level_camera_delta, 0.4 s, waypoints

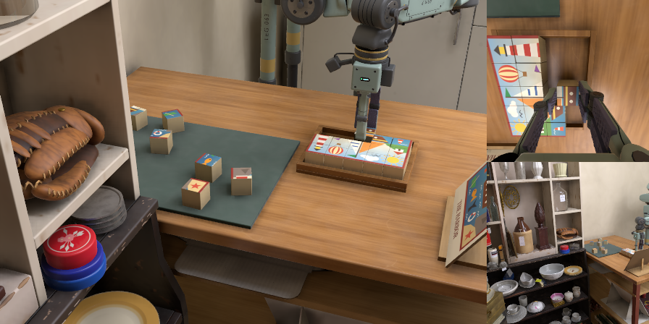R 240 598 1129, 0 100 -1, 35 1 94, 37. Base. Camera 657, 0 52 86, 100 1 0

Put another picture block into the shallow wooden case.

R500501500500500500517 B500500500
